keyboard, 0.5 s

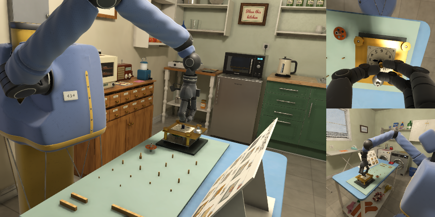R 128 357 1109, 0 100 -1, 41 1 91, 0, tips 0 -13 159, 15 14 162, -15 2 157. Base. Camera 472, 2 26 96, 100 -8 0

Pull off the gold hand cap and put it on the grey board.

> a7 r8 s28 thumb 0 -4 3 index 0 3 2 middle 0 2 2
